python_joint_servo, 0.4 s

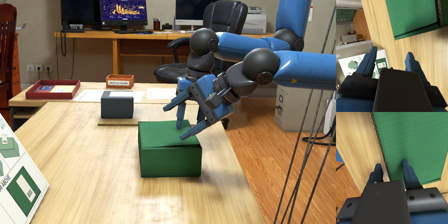R joints -31 0 99 -4 -93 -61, 418 -28 89, 14 1 -99, 99 4 14, 44. L joints 3 -21 115 30 -51 -137, 463 151 153, 71 -35 -62, -49 38 -78, 64. Torso joints 791. Base. Camera 542 1072 421, -6 -96 -26, -100 5 2
right.servo_j([-0.544, 0.008, 1.733, -0.068, -1.616, -1.071])
right.gripper.move(0.044)
left.servo_j([0.060, -0.358, 2.007, 0.532, -0.885, -2.386])
left.gripper.move(0.064)
torso.move(0.791)
base.move(0.000, 0.000, 0.000)

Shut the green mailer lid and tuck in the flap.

right.servo_j([-0.544, 0.006, 1.701, -0.068, -1.584, -1.068])
left.servo_j([0.058, -0.356, 2.003, 0.529, -0.881, -2.384])
